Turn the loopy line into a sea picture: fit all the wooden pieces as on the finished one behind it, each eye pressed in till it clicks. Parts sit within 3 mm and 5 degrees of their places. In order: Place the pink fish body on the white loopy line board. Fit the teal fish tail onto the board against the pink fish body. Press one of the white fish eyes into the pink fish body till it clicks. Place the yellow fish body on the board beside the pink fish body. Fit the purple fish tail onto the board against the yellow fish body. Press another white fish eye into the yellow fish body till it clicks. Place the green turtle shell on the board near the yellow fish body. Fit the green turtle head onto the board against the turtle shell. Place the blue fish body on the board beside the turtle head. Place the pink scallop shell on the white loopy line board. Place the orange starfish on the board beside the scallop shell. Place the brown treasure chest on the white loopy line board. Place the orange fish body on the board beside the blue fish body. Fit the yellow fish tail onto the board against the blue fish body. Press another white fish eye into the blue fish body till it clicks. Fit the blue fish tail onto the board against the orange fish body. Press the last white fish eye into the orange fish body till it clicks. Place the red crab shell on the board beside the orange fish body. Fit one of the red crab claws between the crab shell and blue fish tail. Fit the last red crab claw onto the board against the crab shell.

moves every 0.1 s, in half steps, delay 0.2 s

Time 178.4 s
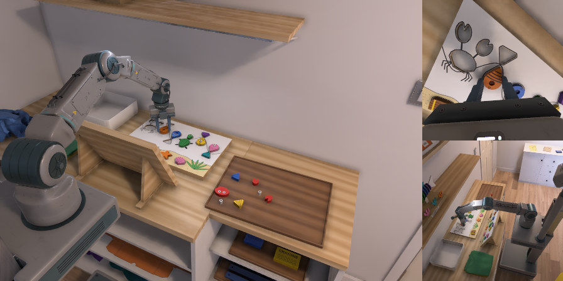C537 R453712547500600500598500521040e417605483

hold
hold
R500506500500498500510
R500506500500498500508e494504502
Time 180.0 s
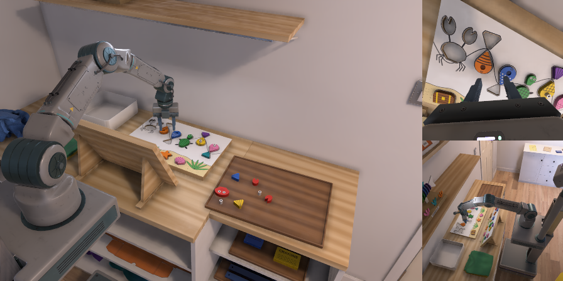C537 R462705535500600500600500493048e419594479

R572498405500566500500e524474482
R572500405500566500500e526480484
R572500405500566500500e530484482
R570500406500566500500
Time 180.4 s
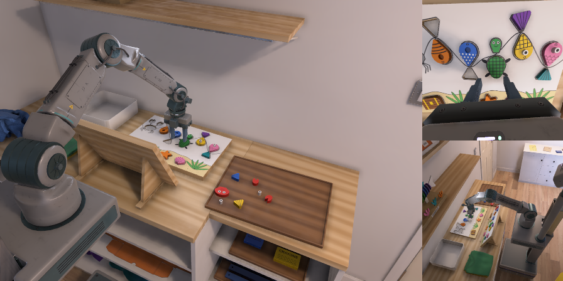C537 R476705515500600500585500447048e424588475

R569500404500566500500
R570500406500566500500
R572500405500566500500
R570500406500566500500
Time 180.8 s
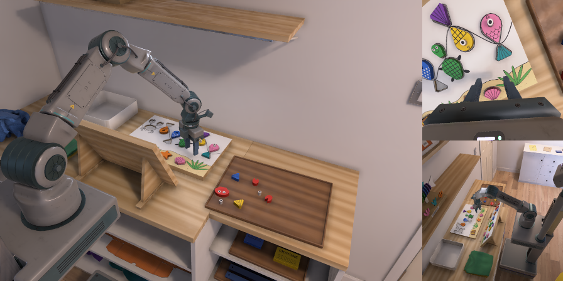C537 R491705495500600500549500413048e432586470

R570500406500566500500e541508483
R570500406500564500500e543512483
R570500406500564500500e546514480
R570498406500566500500e549514477
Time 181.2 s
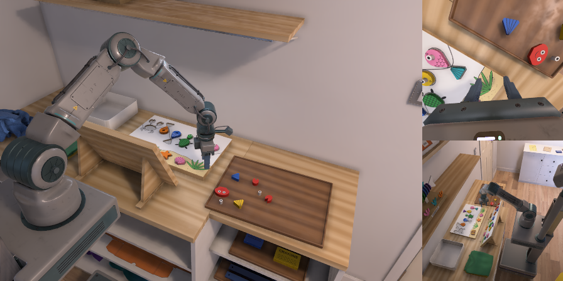C537 R506705475500600500503500400048e442587466

R570500406500566500500e551520476
R570500406500566500500e553522474
R566500409500562500500e550524472
R561500417499556498500e546524473
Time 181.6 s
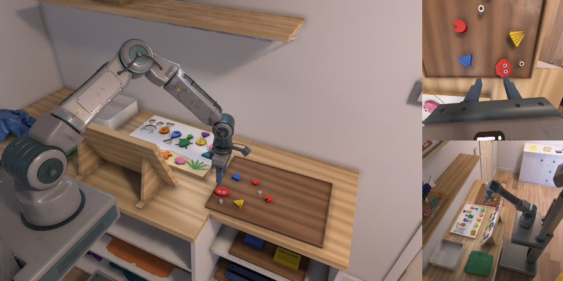C537 R520705455500600500455500411048e452591460

R550502431499548498500e539522476
R537502449500536500500e528520483
R524502468500522500500
R514502483500512500500
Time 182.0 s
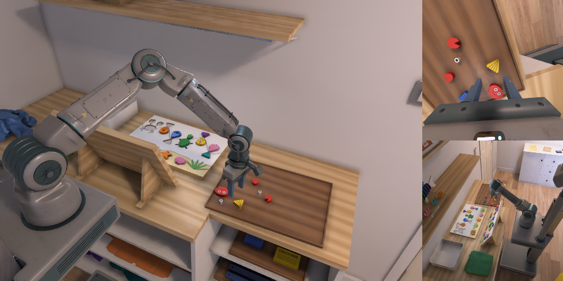C537 R532705439500600500425500433048e461596455

R506500492
hold
hold
hold
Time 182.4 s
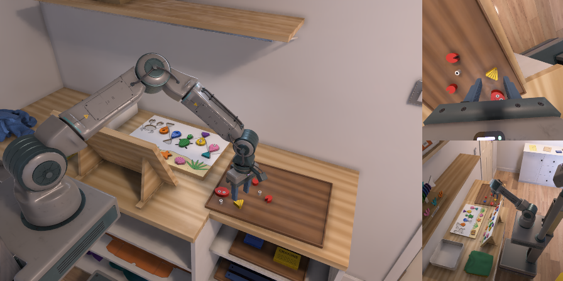C537 R533705437500600500423500436048e463597454

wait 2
R501504502500500500493
R501512502500502500500
R501520502
R501524502
R500524500
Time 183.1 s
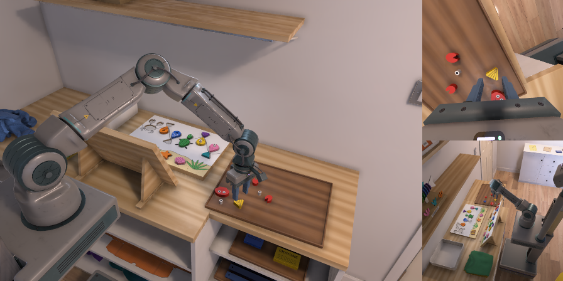C537 R533708438500600500423500437041e463598454

R500524500
R500524500
R500524500
R500520500
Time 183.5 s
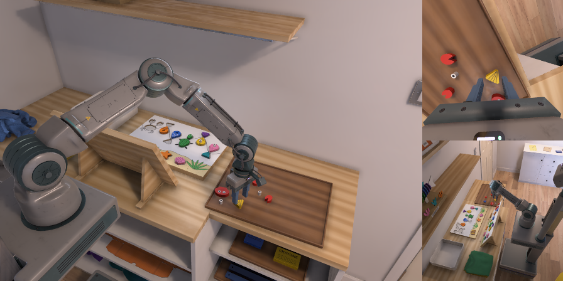C537 R533713438500600500423500437041e465602454

R500512500
hold
R500502500
hold
